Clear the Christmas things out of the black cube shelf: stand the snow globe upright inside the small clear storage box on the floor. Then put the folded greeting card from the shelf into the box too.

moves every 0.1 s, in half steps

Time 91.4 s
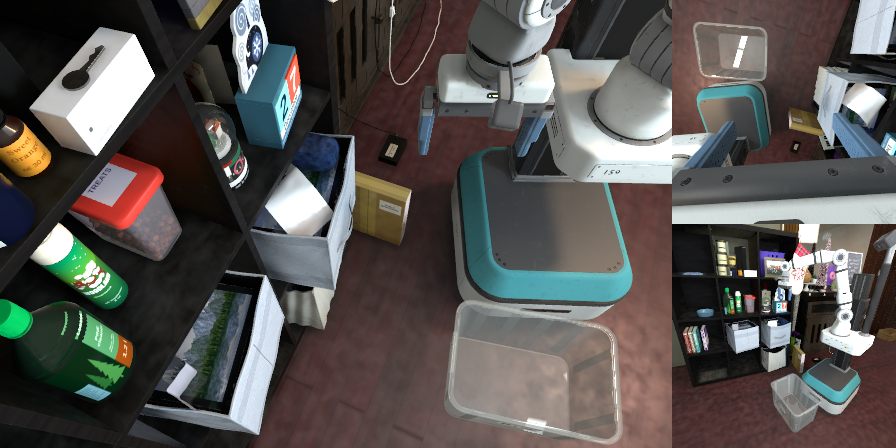C560 R537621344500600500400500504110e612544396

hold
R500500500500502502500
R498502498499508504500
R493504497498514509500
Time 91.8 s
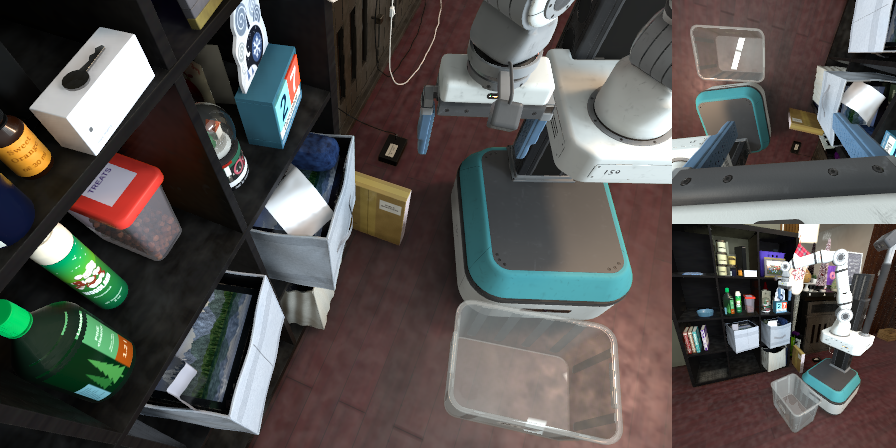C560 R537622344499600499400499506110e612544396

R487506497499522513500
R485506497497528515500
R483506495495530517500
R479508498494532520500
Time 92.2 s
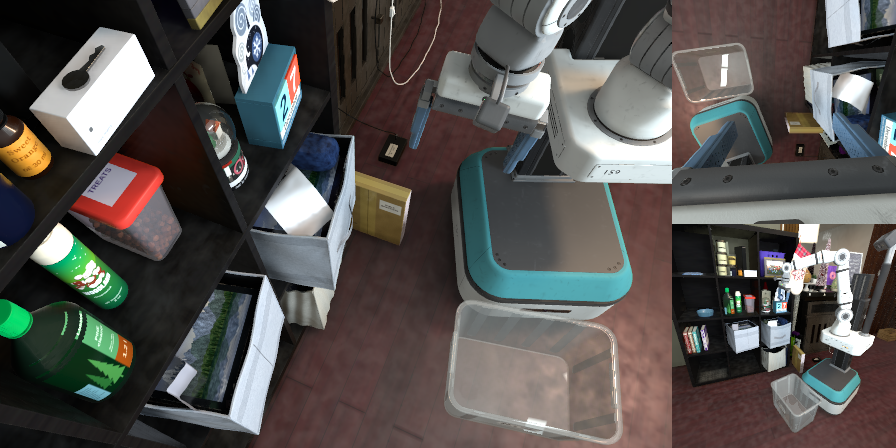C560 R533623343486599498405487528110e614544397

R477508499494534520500
R477508499494534520500
R475506497492532520500
R475508499491532518500
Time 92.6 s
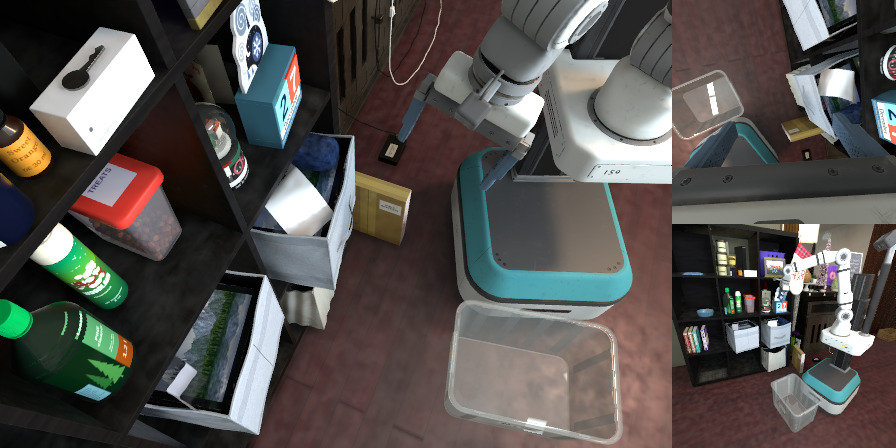C560 R528625342472596498417477551110e616543398

R474508501491532518500
R472508502490532519500
R470508502490532519500
R466506503490532519500
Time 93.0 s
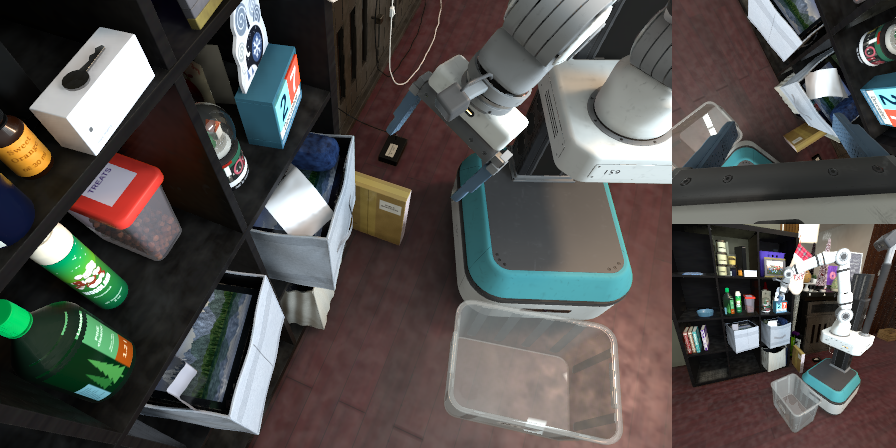C560 R523626343461592499433472568110e616543397

R466508503490532519500
R464508505490532519500
R462508506487532517500
R460508506487534517500
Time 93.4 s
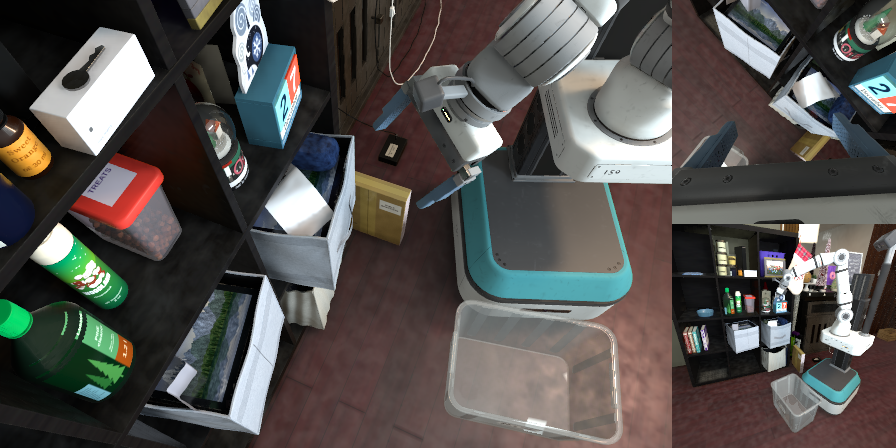C560 R514628344449586503457472586110e614544395

R459506509490534519500
R457506509490532519500
R455508509487532517500
R455508509487532517500
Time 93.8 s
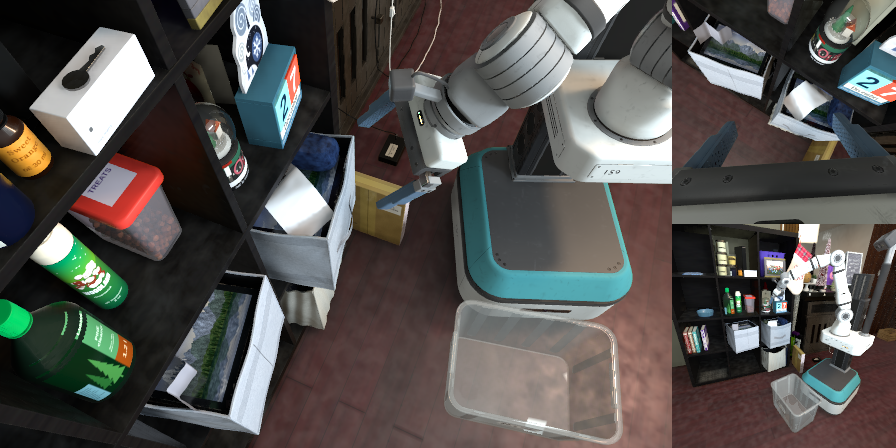C560 R505630346440579509483476596110e609546392

R453508512490532519500
R453506512490534520500
R452506514490532520500
R453506512490530519500
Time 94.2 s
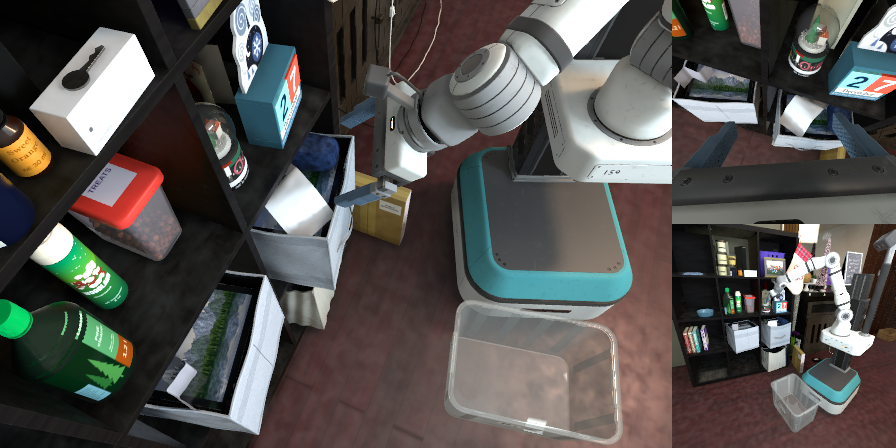C560 R495632348433572519509482598110e603549388

R456504513490528519500
R465504509493522516500
R475502507494514511500
R487500505497508507500
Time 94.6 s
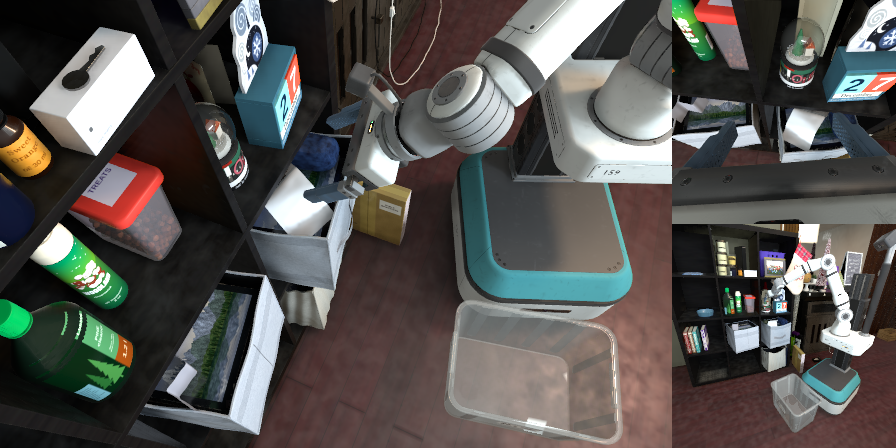C560 R488633350429566525524489596110e597552384

R495500503
hold
hold
R498500502
R490502510498502500500
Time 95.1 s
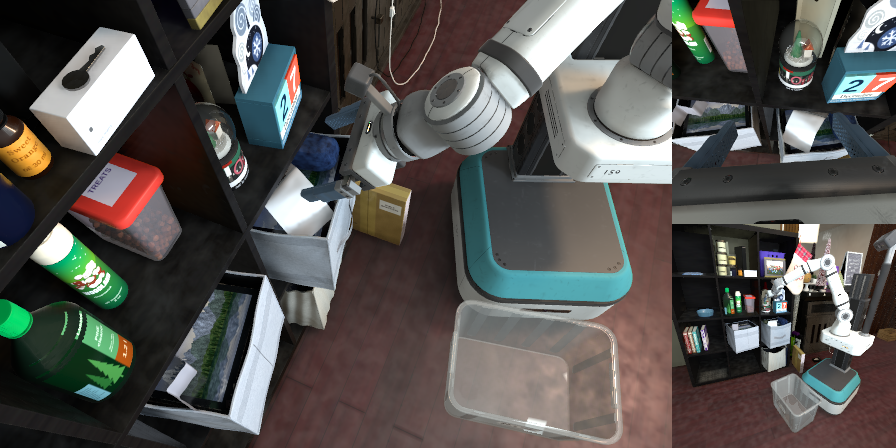C560 R488633350429566526525489596110e597552384

R478506521
R456512536496504499500
R440516545494506499500
R425516552492506500500
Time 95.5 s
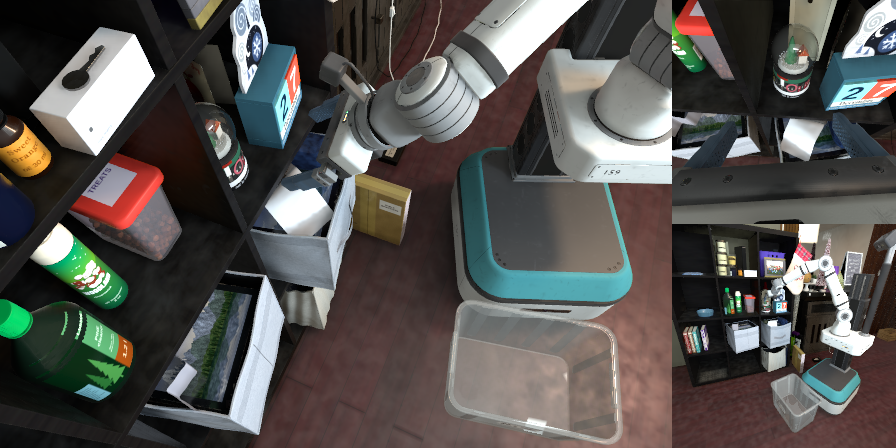C560 R481634355430567526527492596110e591555385

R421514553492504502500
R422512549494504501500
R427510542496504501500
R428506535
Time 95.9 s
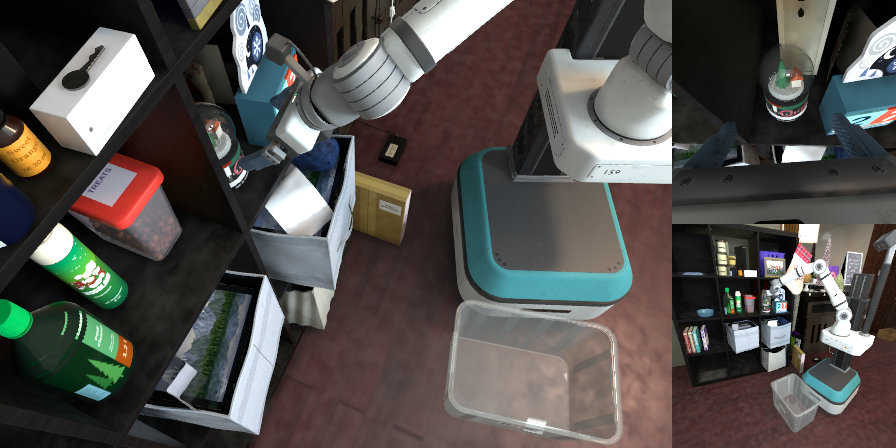C560 R463638367431568525531497595110e581560388

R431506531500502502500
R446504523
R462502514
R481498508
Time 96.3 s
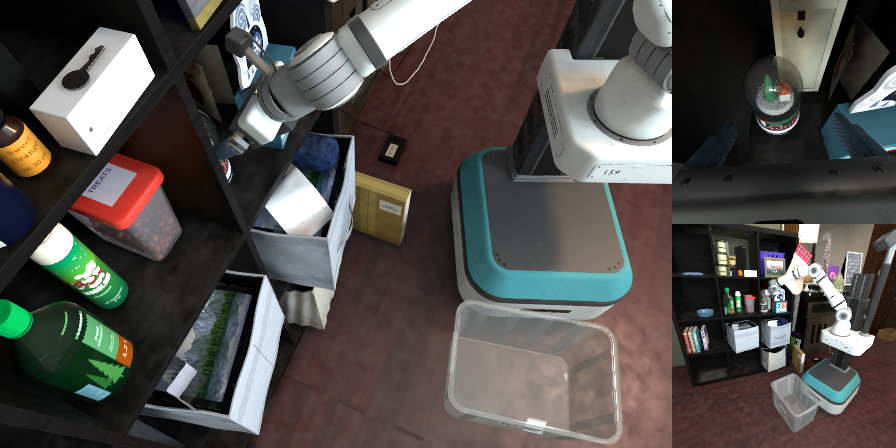C560 R451639372431567526532497595110e573566388

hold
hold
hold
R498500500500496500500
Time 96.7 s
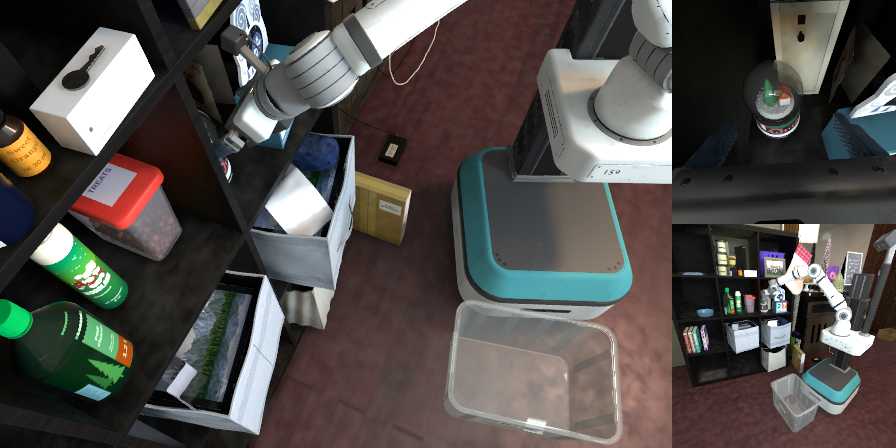C560 R450639372430567526532497595110e572566388

R494500501504490499500
R491500504506482499500
R489502504507478496500
R489502504509476496500
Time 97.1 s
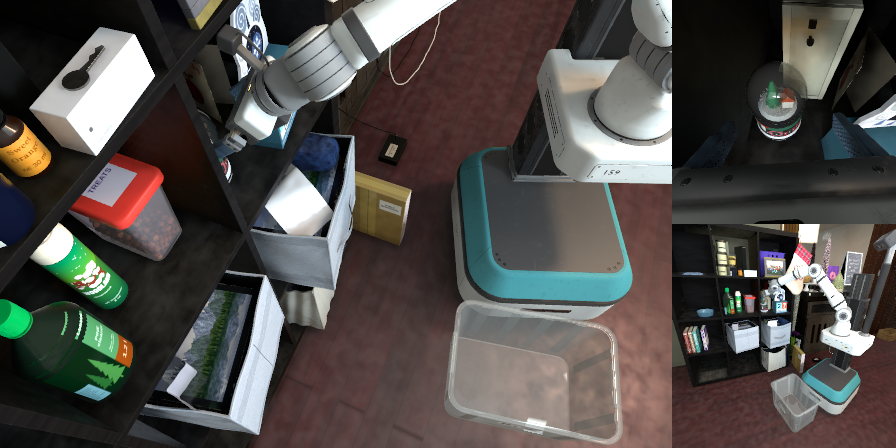C560 R448639373429567520521493598110e572566390

R487502505511474496500
R487502505511474496500
R487500505509474496500
R489502504509474496500
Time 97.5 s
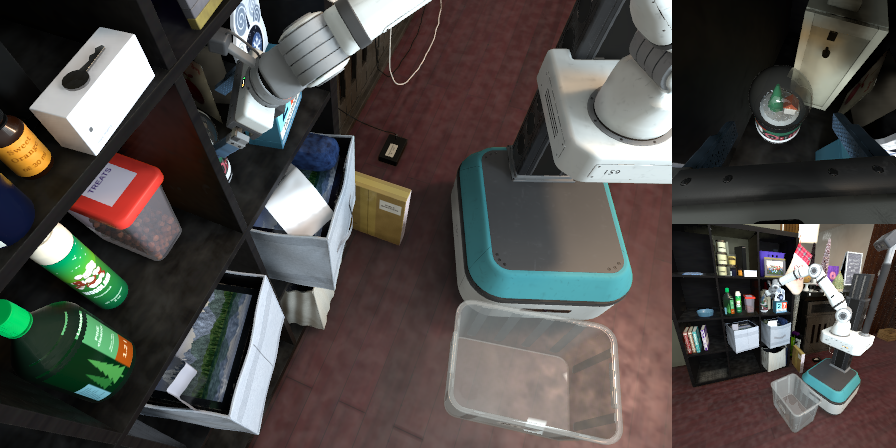C560 R445639374428568512502485599110e571566393

R489502504509474496500
R489502504509472496500
R489502504509472496500
R489500504509474496500
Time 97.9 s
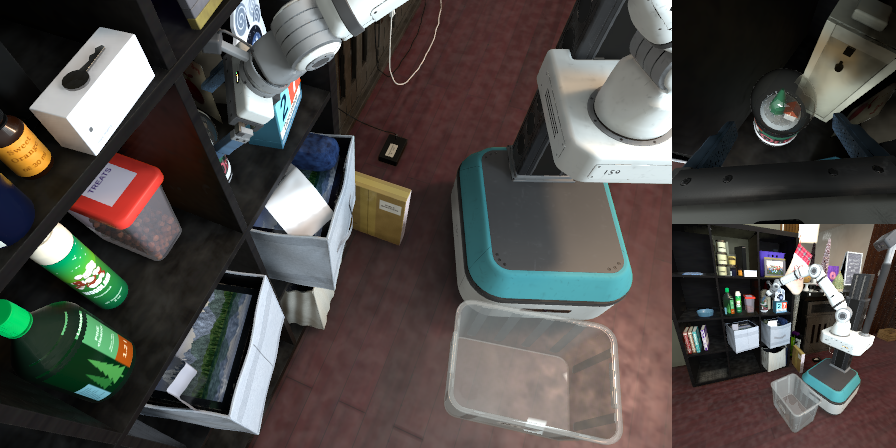C560 R443640374428569503484479597110e570567395

R488502502509476496500
R491502504507480496500
R495500503505486497500
R498498500504492499500
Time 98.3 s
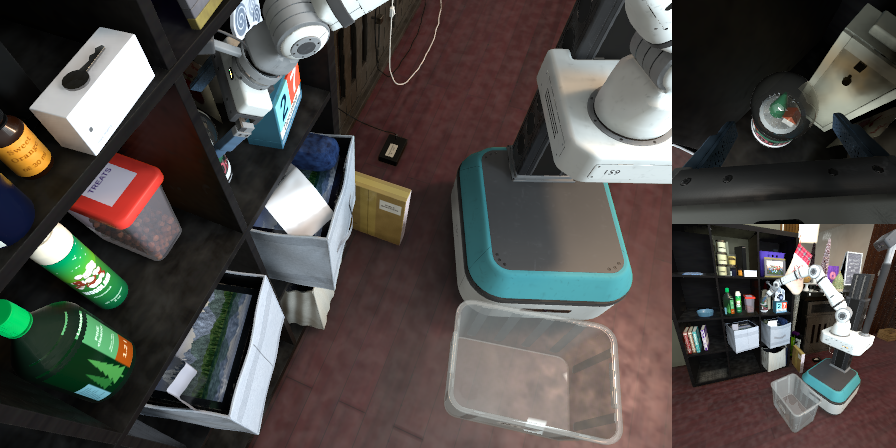C560 R441640375430571496468474591110e568568397

hold
hold
hold
R490510500
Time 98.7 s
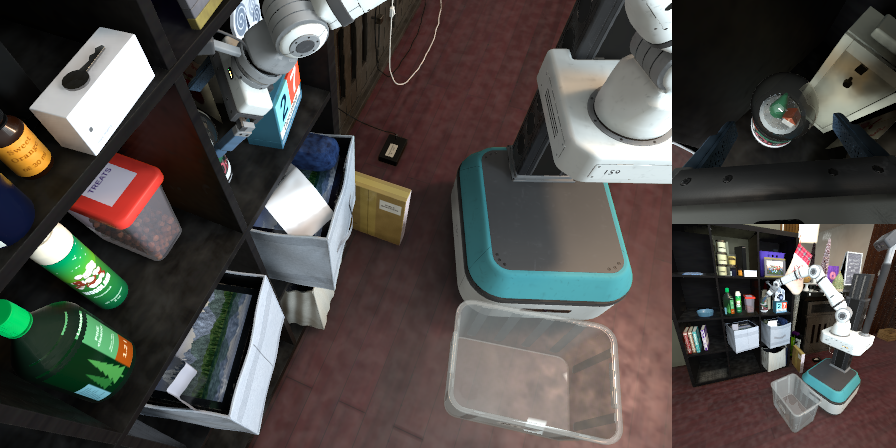C560 R441640375430571496467473590110e568568397

R477522499
R469532498
R467532499
R469530500
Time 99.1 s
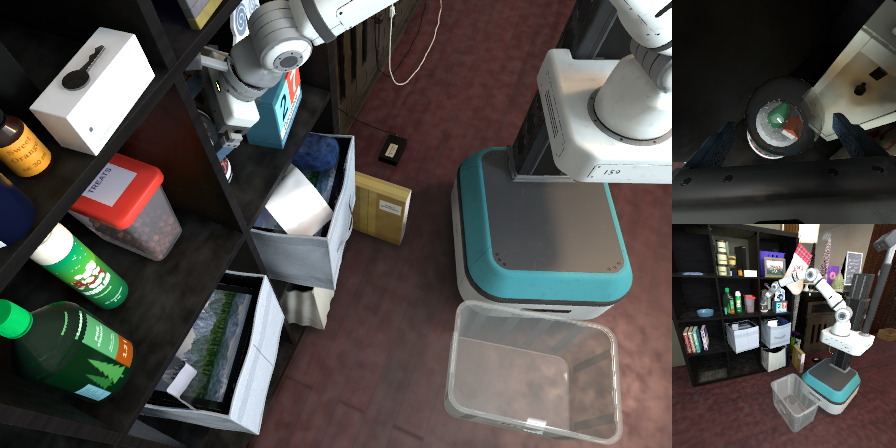C560 R434646375430571496467473590110e563574396

R471528500
R475524499
R479520498
R487512499
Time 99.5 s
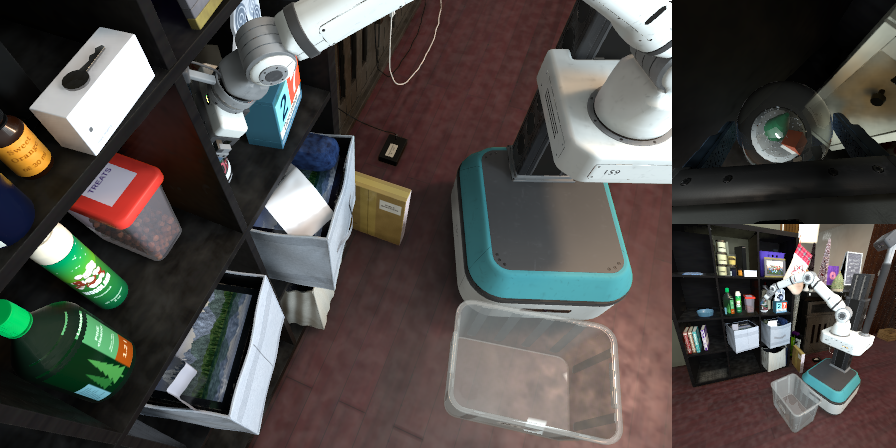C560 R429651375430571496467473590110e557580396

hold
hold
R500500500500500500473
hold
hold
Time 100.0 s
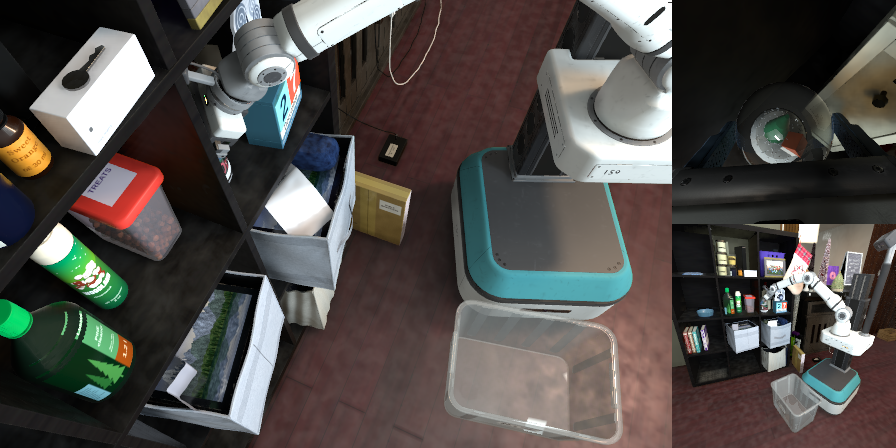C560 R429651375430571496467473590104e557580396

hold
hold
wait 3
R506492501
R514486499500502500500
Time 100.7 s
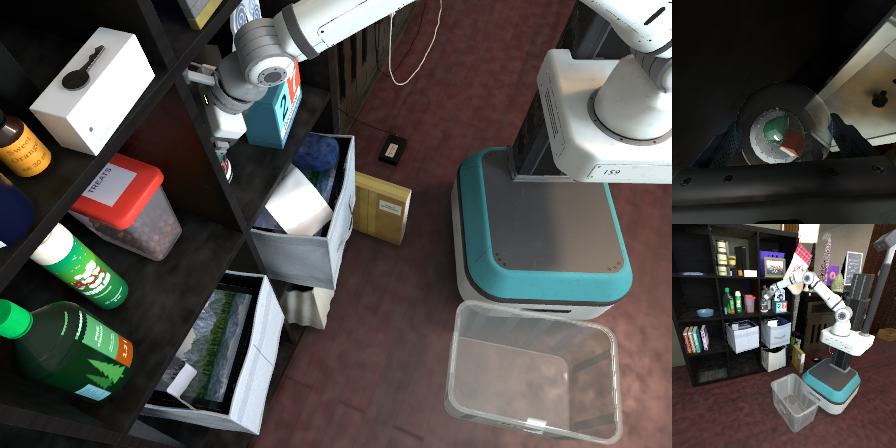C560 R429651375430571496467473590099e557580396

R524482497500506500500
R530478496500510500500
R538480496500514502500
R540486496498516502500
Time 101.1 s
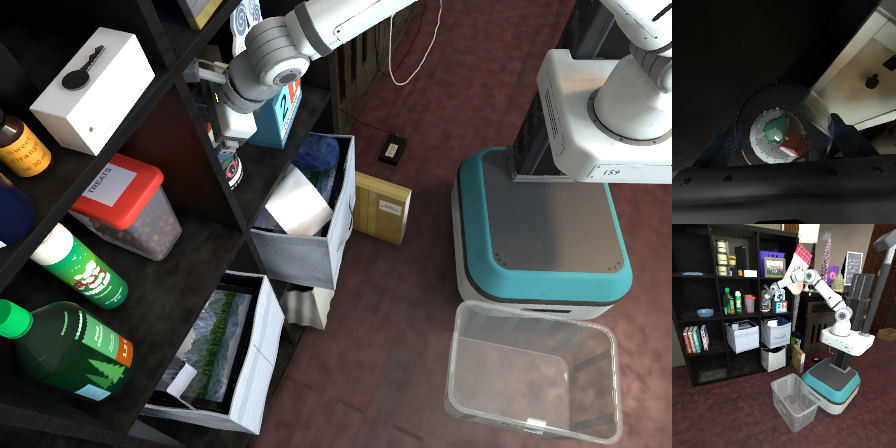C560 R435649374430572501473473592099e562575395

R542488493498518502500
R540490494500518500500
R534492495500514500500
R526492497500510500500
